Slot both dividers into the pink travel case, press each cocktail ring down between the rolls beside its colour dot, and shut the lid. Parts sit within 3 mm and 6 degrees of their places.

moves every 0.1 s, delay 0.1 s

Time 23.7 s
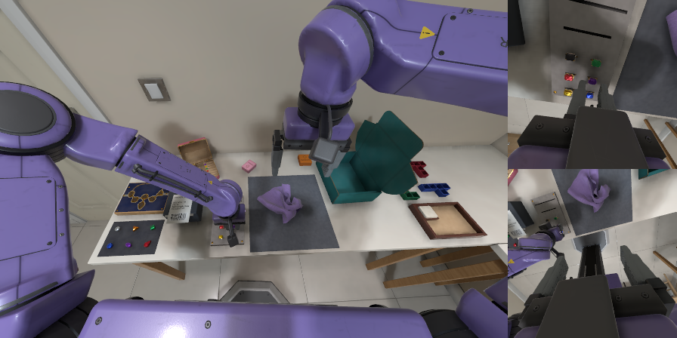C551 R522569304500600500600500497094e598522268 L480651306500600503600500504024e421536297

L500514499
L499510500
hold
hold
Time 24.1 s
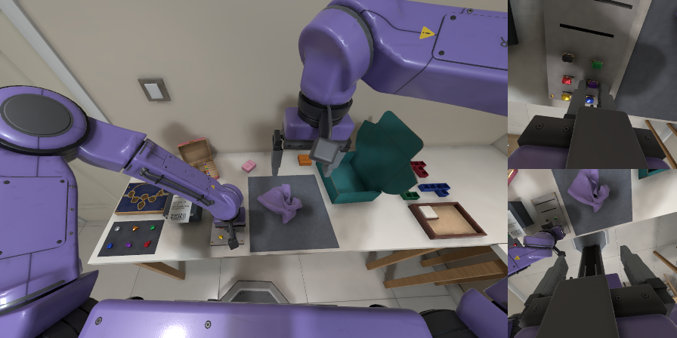C551 R522569304500600500600500497094e598522268 L480655305500600503600500504024e423538299

L500500500500500500476
hold
hold
hold
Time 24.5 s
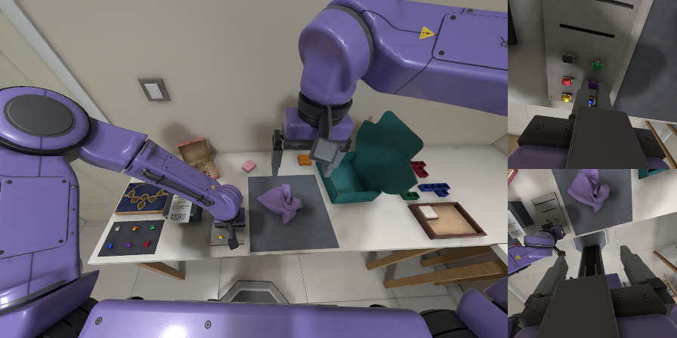C551 R522569304500600500600500497094e598522268 L480655305500600503600500504015e423538299

L500498500
L500490500
L499479502500499500500e489490491
L496464511500498500500e479485485
L490455523500496500500e471485481
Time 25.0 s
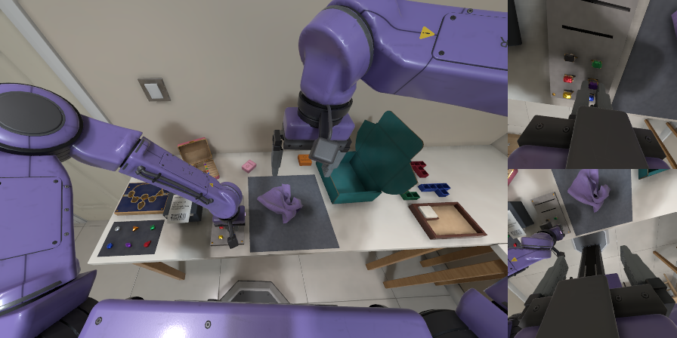C551 R522569304500600500600500497094e598522268 L479651306500600503600500504015e422537298

L483459539500494500500e468491483
L477470551500492500500e472501489
L473484561500491500500e479510497
L471492565500491501500e486514502
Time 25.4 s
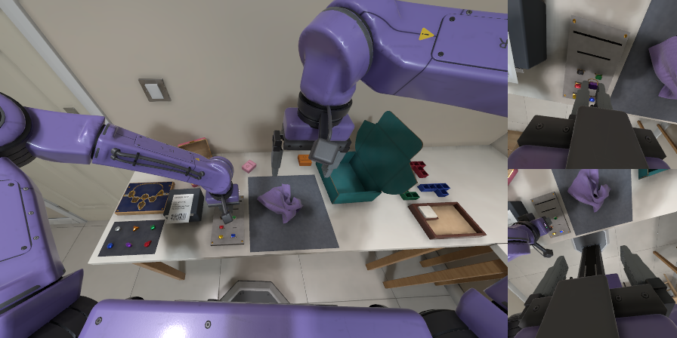C551 R522570304500600500600500497094e598522269 L474639319500600503599500511015e412534293

L471497566500491501500e492517507
L471499566501491501500e496518509
L471500566501491500500e499519511
L471501566501491500500e503521513
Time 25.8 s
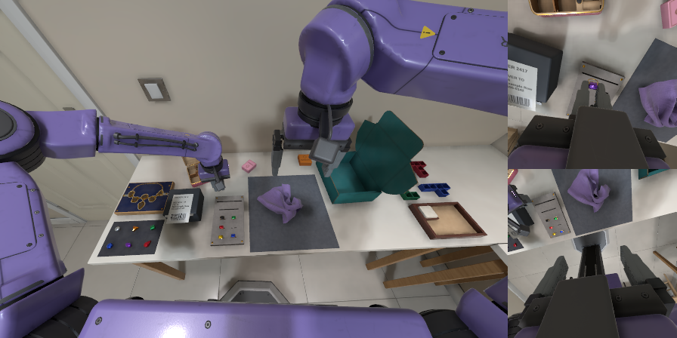C551 R522569304500600500600500497094e598522268 L464637341499600503598500522015e408539294

L471501566501491500500e508522515
L471500567501491500500e512524517
L472500567501491500500e517527519
L472502565501492500500e521531520
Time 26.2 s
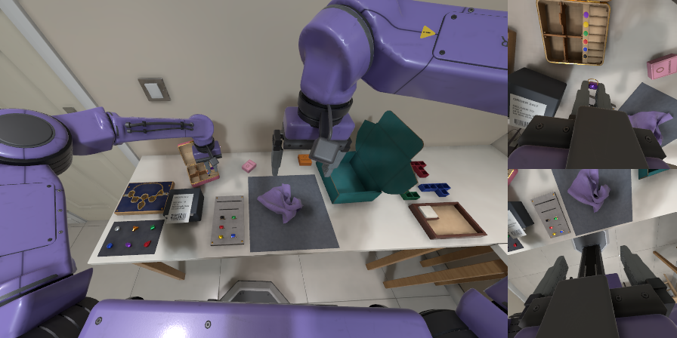C551 R522569304500600500600500497094e598522268 L454637363499600503595500532015e410546299

L475510558501492501500e525536520
L480518549501493501500
L487523532
L494522517501497500500
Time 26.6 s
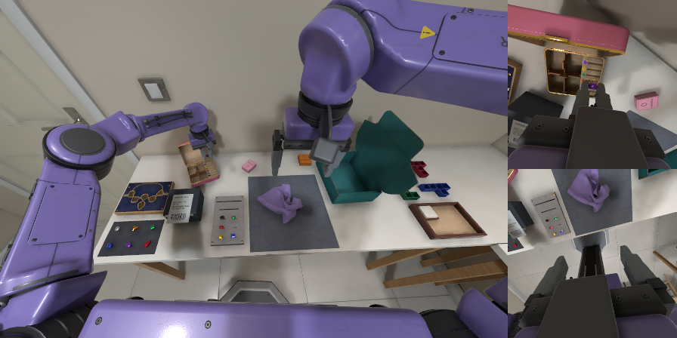C551 R522569304500600500600500497094e598522268 L446641382499600502591500541015e418558305

L499515505
hold
hold
hold
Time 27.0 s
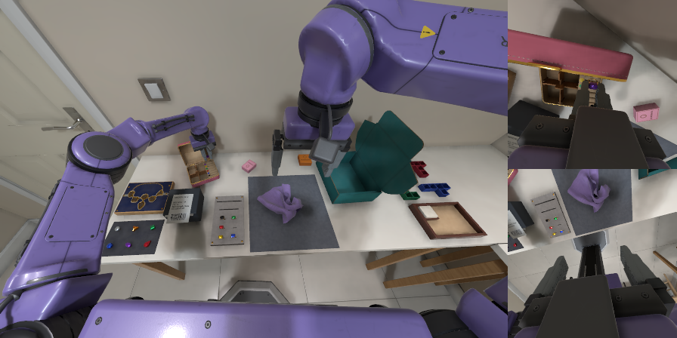C551 R522569304500600500600500497094e598522268 L445645385499600503591500542015e421564307

hold
L501503501
L501507500
L501512500
L500515500
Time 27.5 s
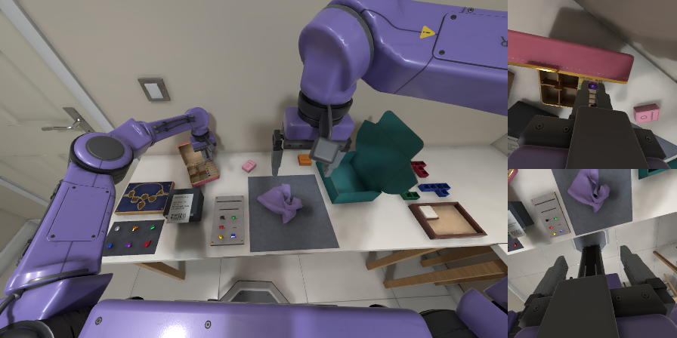C551 R522569304500600500600500497094e598522268 L445647385499600503591500542015e421564308

L500517500
L500517500
L500513500
L500509500
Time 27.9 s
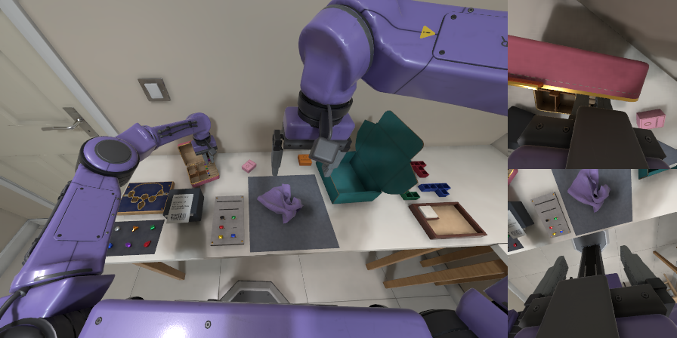C551 R522569304500600500600500497094e598522268 L445652385499600503591500542015e422567308

hold
L500502500
hold
hold
L500501500500500500510
